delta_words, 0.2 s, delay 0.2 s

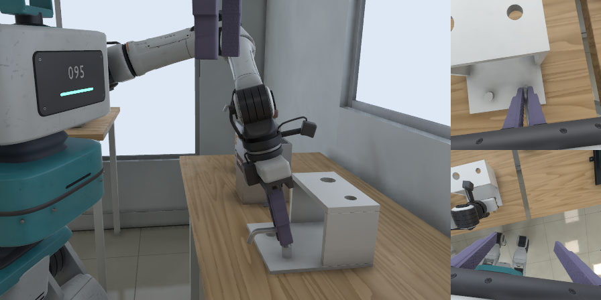R -6 2 506, 0 100 0, -20 0 -98, 128. L 116 346 693, 26 97 4, 16 0 -99, 9. Base. Camera 1159, 0 25 97, 100 -2 0

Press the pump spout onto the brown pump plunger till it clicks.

R right 0 L up 31 away 1 close 9 B500500500
